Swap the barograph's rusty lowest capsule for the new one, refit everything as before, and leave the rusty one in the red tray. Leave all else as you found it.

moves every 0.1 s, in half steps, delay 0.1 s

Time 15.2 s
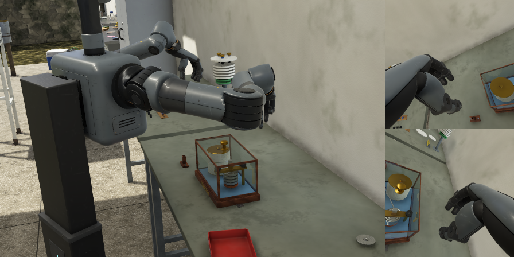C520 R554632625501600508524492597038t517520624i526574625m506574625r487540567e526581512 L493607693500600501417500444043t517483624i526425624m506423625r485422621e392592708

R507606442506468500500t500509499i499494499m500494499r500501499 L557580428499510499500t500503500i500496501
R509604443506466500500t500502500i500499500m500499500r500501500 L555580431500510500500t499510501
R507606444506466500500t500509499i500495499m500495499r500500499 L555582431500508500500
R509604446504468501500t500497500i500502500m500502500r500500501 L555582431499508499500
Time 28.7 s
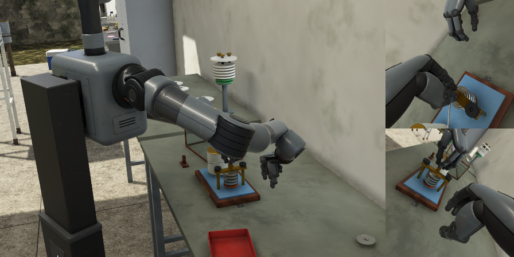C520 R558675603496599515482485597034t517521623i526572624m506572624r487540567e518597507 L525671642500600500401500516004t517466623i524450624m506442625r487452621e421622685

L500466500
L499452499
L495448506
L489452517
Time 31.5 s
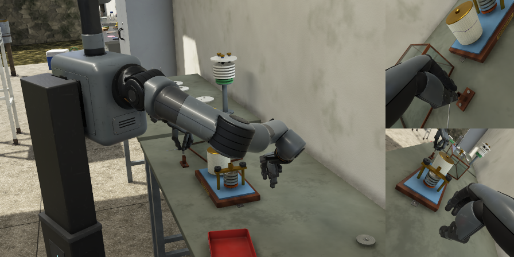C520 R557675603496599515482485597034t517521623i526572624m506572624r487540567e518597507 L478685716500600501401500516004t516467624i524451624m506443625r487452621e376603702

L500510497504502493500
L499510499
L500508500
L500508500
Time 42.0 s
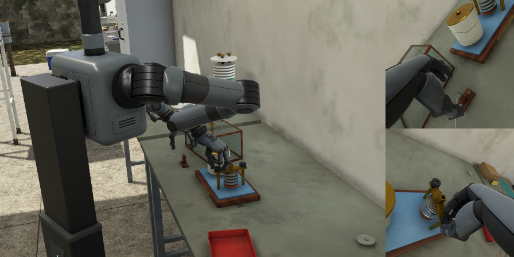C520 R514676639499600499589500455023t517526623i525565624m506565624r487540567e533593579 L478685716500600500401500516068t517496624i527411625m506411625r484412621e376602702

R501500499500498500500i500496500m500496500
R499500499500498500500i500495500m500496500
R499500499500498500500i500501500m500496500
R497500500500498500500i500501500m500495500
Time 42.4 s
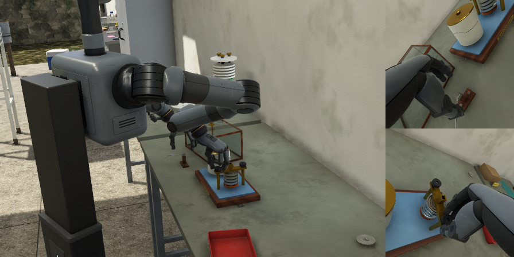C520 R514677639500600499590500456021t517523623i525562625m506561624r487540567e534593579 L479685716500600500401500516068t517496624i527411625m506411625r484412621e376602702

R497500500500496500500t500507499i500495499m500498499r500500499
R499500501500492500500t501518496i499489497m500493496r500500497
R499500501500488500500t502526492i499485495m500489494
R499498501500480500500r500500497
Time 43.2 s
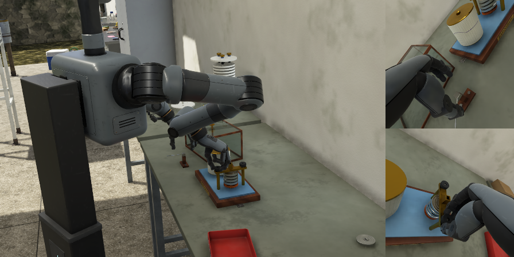C520 R514677639500600499599500486016t517527623i525561625m506559624r487540562e535590577 L479685716500600500401500516068t517496624i527411625m506411625r484412621e376602702

R499500501501404501500t503523492i499486495e519450452
R499498501501396501500t503527490i499485494m500488494r500501497
R499498501500394500500t504530489i499483493m500486493e514446437
R499498501500394500500t504531488i499482493
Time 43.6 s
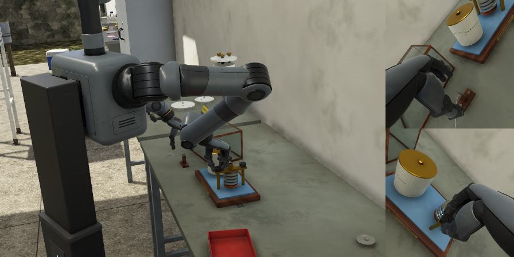C520 R514677639501600499583500555016t517528623i525561625m506559624r487541558e539579567 L479685716500600500401500516068t517496624i527411625m506411625r484412621e376602702

R497498500500392503500r500501499
R497500500500392503500
R497500500501392501500
R497498500501394501500
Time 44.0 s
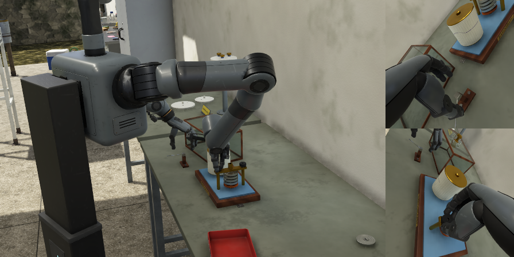C520 R514677639501600500516500599016t517528623i525561625m506559624r487542557e540570555 L479684716500600500401500516068t517496624i527411625m506411625r484412621e375602702

R497498500499394501500
R497500500499392501500
R497500497499392501500e501508544
R497498497499392501500
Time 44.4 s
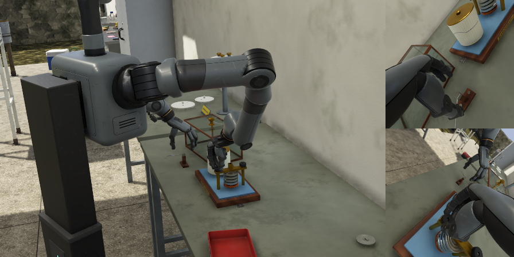C520 R514676639501600501439500579016t517528623i525561625m506559624r487542557e540567557 L479685716500600500401500516068t517496624i527411625m506411625r484412621e375602702

R499500499499394501500
R500500497499394501500
R500498497497394500500
R500500497497394500500
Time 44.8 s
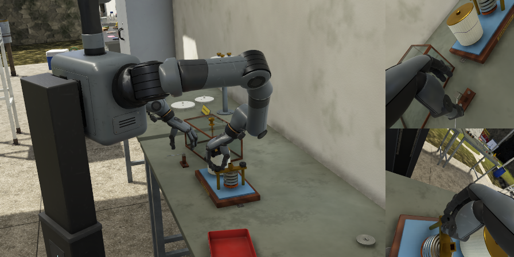C520 R514676639500600501401500510016t516528623i525561625m506559624r487542557e539571571 L478685716500600500401500516068t517496624i527411625m506411625r484412621e375602702

R501500499500394500500
R501498499500394500500e464498584
R501498499499394499500
R503500500499394499500
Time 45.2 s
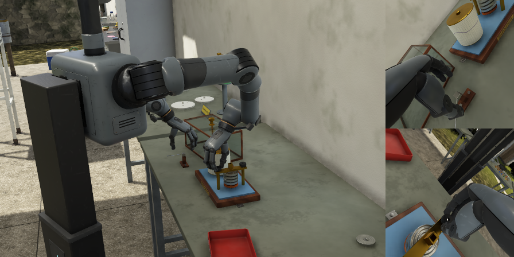C520 R513676639499600501424500435016t516528623i525561625m506559624r487542557e532573590 L478685716500600500401500516068t517496624i527411625m506411625r484412621e376602702

R503500500499394499500t504528489i499483493m500488494r500501499
R503498500500394500500t505529489i499482493m500487494
R503500500500392500500t505531488e461460543
R503500500501394499500
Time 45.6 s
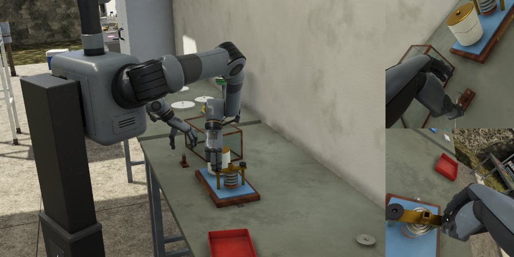C520 R514676639499600499495499400016t517528623i525561625m506559624r486543556e524569602 L478685716500600500401500516068t517496624i527411625m506411625r484412621e376602702

R504498501501394499500
R503500503500394500500
R503500503500394500500e483462509
R501498501500392500500
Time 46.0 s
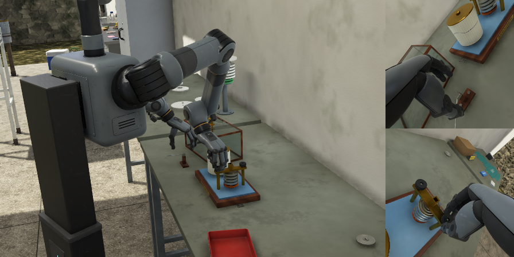C520 R514676639500600499570499428016t517528623i525561625m506559624r486543556e517560609 L478684716500600500401500516068t517496624i527411625m506411625r484412621e375602702

R501500501500394500500
R501500501500394500500e494462492
R499498501500402500500
R499500501501440501500
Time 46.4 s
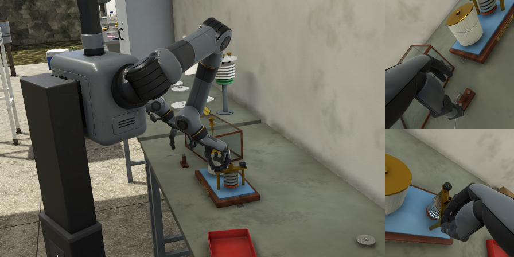C520 R514676639501600499600499501016t517528623i525561625m506559624r486543556e514551609 L478685716500600500401500516068t517496624i527411625m506411625r484412621e376602702

R499500501501480501500
R499498501500498500500t504528489i499483493m500488494
Rt503521493i499486495m500492496
Rt502516495i499490496m500494497
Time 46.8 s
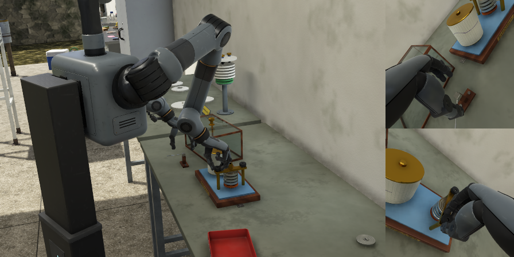C520 R514676639501600499598499519016t517528623i525561625m506559624r486543556e513548608 L479685716500600500401500516068t517496624i527411625m506411625r484412621e376602702

R500498500500502500500t501506499i500496499m500498499
R500498500500506500500t500499500i500501500m500501500
R499496501500512500500i500501500
R497496500500518500500t500499500i500502500m500501500
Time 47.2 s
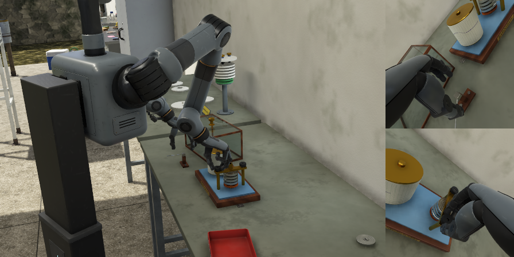C520 R514676639501600499599499516020t517525623i525563625m506561624r486543556e513548608 L479685716500600500401500516068t517496624i527411625m506411625r484412621e376602702

R497492500500534500500t500498500i500502500m500502500
R497488500500552500500t500495500i501507500m500507500r500499502
R499490499500576500500t500496500m500509499r500498506
R501492499500598500500t500499501r500497506
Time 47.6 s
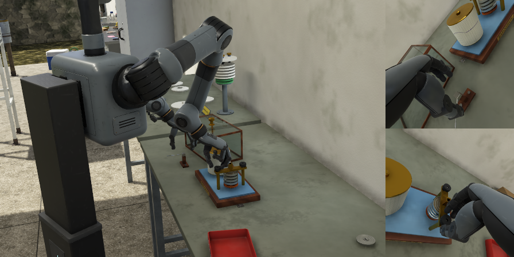C520 R514674639501600499599499484028t517522623i525567625m506566625r486543557e515550608 L478685716500600500401500516068t517496624i527411625m506411625r484412621e375602702

R503496500500608500500t500501500m500503500r500498507
R503498500500610500500t500502500m500500501r500499505
R501500499500610500500
R500502497501608501500m500499500r500500502
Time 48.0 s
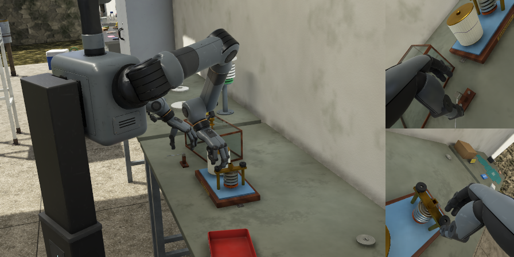C520 R514673639501600499556499417031t517523623i526570625m506571625r487540565e519560606 L478685717500600500401500516068t517496624i527411625m506411625r484412621e375602702

R500502497501608501500
R501500499500608500500
R501500499500608500500
R500500497501608501500
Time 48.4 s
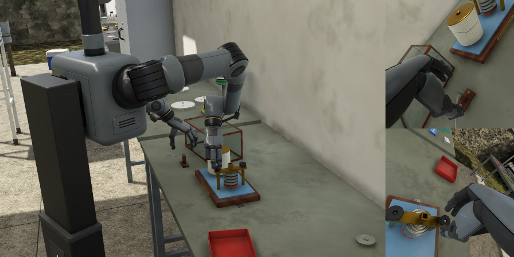C520 R514673639500600499477499403030t517523623i526570625m506570625r487540566e525569601 L478685716500600500401500516068t517496624i527411625m506411625r484412621e375602702

R500500497501608501500e537512439
R500502497500608500500
R499502499501608499500
R497500497503610500500
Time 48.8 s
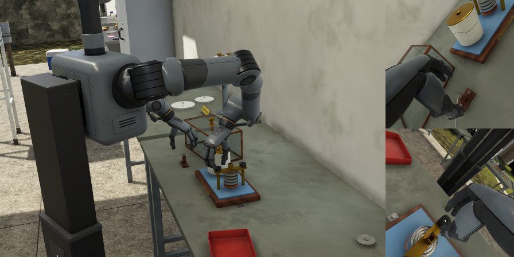C520 R514673639500600499412499452030t517523623i526570625m506570625r487540566e533573588 L479685716500600500401500516068t517496624i527411625m506411625r484412621e376602702

R497498497503610500500
R497500497503610500500
R497500500503608500500
R496500499503608500500e506478422 Le500502500
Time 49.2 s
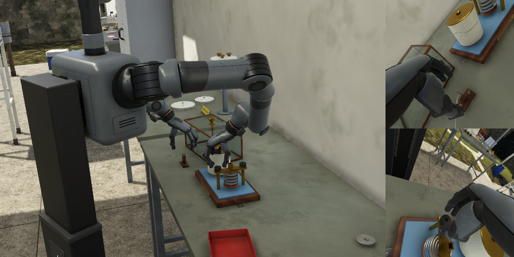C520 R514673638500600499406500533030t517523623i526570625m506570625r487540566e539572568 L479685716500600500401500516068t517496624i527411625m506411625r484412621e376602702

R494498500501606499500
R496498502501608499500
R494498503503610497500
R494496503503608497500
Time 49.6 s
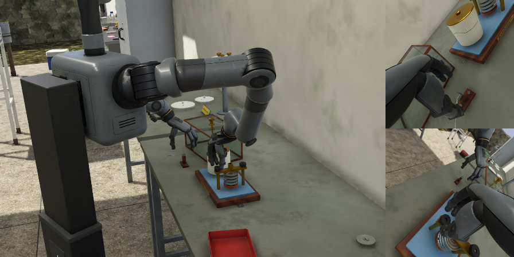C520 R514674638500600499461501592030t517523623i526570625m506570625r487540566e540567555 L479685716500600500401500516068t517496624i527411625m506411625r484412621e376602702

R496496504504608498500e499490518
R499498501503610497500e506536500
R498500496500606497500e505560510
R497500494499608499500
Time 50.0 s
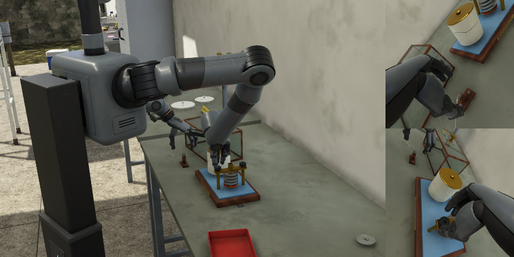C520 R514673639500600500541500591030t517523623i526570625m506570625r487540566e540566557 L478685717500600500401500516068t517496624i527411625m506411625r484412621e376602702

R496498499499610499500
R494498500497608497500e489556574
R494502503498608496500
R494508503498608496500e478562569
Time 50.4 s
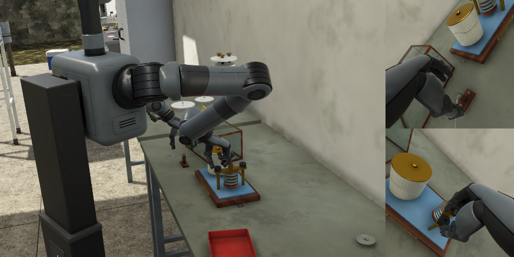C520 R514674639499600500595501530030t517523623i526570625m506570625r487540566e539578567 L479684716500600500401500516068t517496624i527411625m506411625r484412621e375602702

R497510500499608499500e473562559
R497508500499600499500e474544552
R497504500499560499500e482524535
R496500502499520499500
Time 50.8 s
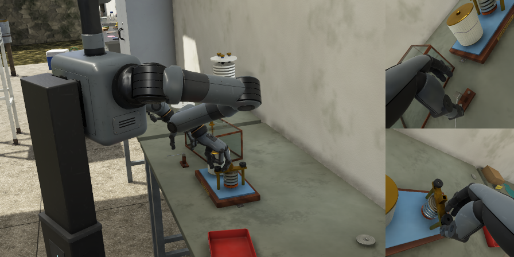C520 R514676639499600500590501456030t517523623i526570625m506570625r487540566e534591579 L478685716500600500401500516068t517496624i527411625m506411625r484412621e375602702

R497498500
hold
hold
hold
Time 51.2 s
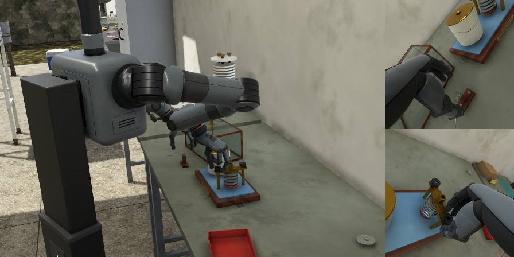C520 R513676639499600499588500452030t517523623i526570625m506570625r487540566e533592581 L478685716500600500401500516068t517496624i527411625m506411625r484412621e376602702

R503500500t500504500i499494500m500495500
R504500498500498500500
R503500497500496500500t500504500i499494500m500495500
Rt500499500i499494500m500495500
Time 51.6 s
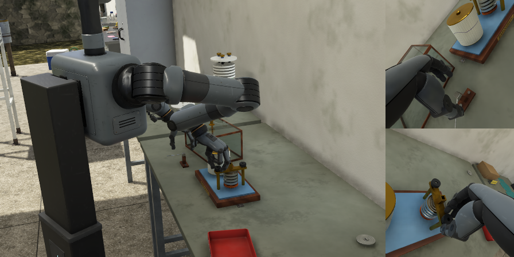C520 R514676639499600499588500453023t517526623i525565625m506566625r487540566e533592580 L478685716500600500401500516068t517496624i527411625m506411625r484412621e376602702

R501498499499498499500i499494500m500495500
R500500500500498500500m500495500
R500500500500494500500i500499499m500495500
R499500499500488500500t500504499i500495498m500499499
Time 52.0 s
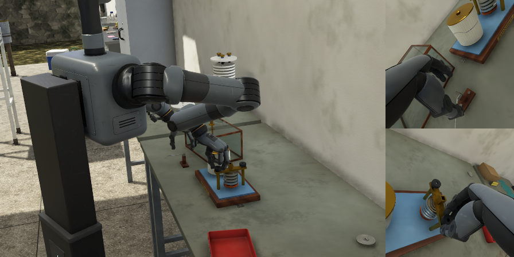C520 R514676639499600499589500455020t517524624i525561626m506561625r487540566e534591580 L479685716500600500401500516068t517496624i527411625m506411625r484412621e375602702

R497500500500474500500t501513498i499492498m500496498r500501498
R499500501500456500500t501517496i499490497m500494497r500500497e509476490
R499500501500428500500i499490497
R499500501501404501500i499489496r500500497e521448459
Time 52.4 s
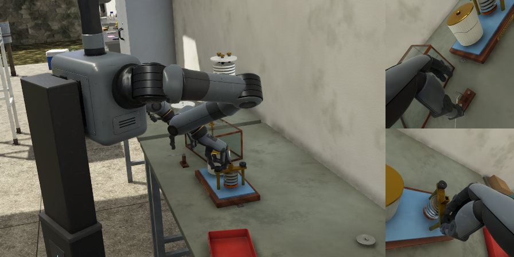C520 R514676639500600499598500481017t517526623i525560625m506560624r487540564e535588579 L479685716500600500401500516068t517496624i527411625m506411625r484412621e376602702

R499500501501392501500r500500497
R497500500500390500500t502517495i499489496m500492496r500500497e518444438
R497500500500390500500t502519494i499488496r500500497
R497500500500390503500t502520494i499487496m500491496
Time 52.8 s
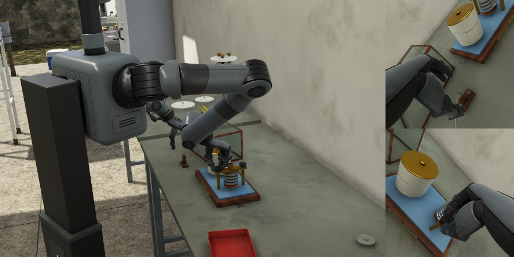C520 R514676639501600499581500559017t517527623i525560625m506560624r487540561e539577568 L479685716500600500401500516068t517496624i527411625m506411625r484412621e376602702

R499498499500390503500r500501497
R499498499501390501500
R499500499501392501500
R499500499499392501500i499487495r500501499
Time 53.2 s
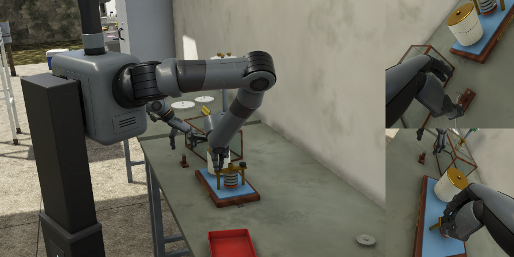C520 R514676639501600500510500600017t517527623i525560625m506560624r487541558e540569555 L479685716500600500401500516068t517496624i527411625m506411625r484412621e376602702

R499500499499390501500
R500500497499390501500e500514530
R501500499499392501500
R501500499499392501500
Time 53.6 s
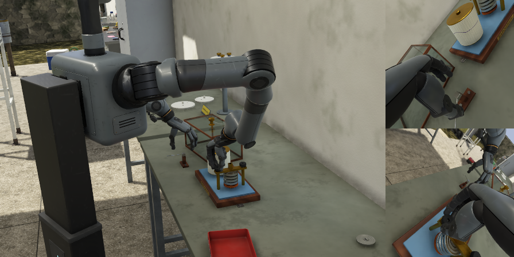C520 R513676639501600500433500574017t517527623i525560625m506560624r487542557e540568557 L478685716500600500401500516068t517496624i527411625m506411625r484412621e375602702

R501500499499390501500
R501500499499390501500e486510593
R503500500497390500500
R503500500499390499500
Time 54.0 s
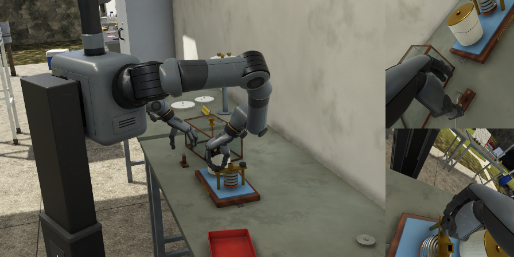C520 R513676639500600501400500499017t517527623i525560625m506560624r487542557e538572573 L478684717500600500401500516068t517496624i527411625m506411625r484412621e375602702

R503500500499390499500
R503500500499390499500
R503500500500392500500
R503500500500392500500e461480564
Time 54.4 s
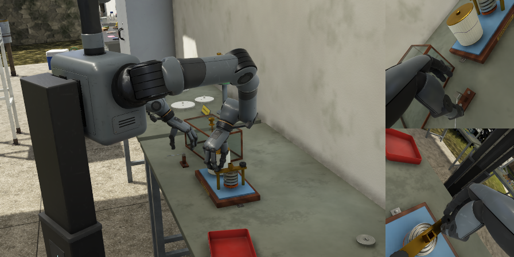C520 R514676638499600500434500425017t517527623i525560625m506560624r487542557e531573592 L478685716500600500401500516068t517496624i527411625m506411625r484412621e376602702

R501500501499390499500
R501500501499390499500
R501498501500392500500
R501500501500390500500e466456531
